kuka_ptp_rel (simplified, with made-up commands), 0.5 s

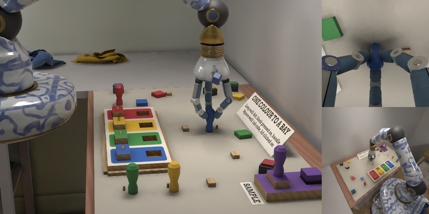R joints -2 44 -12 92 12 45 -160, 569 -50 70, 0 0 -100, -82 57 0, 19, tips 0 -18 146, 15 9 146, -15 9 146. Torso joints 529. Base. Camera 296 -1231 507, 12 94 -33, 99 -12 0

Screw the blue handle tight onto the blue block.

PTP_REL {A1 1.04, A2 -8.70, A3 -0.86, A4 4.56, A5 -1.90, A6 3.92, A7 0.44}
GRIP(4.1)
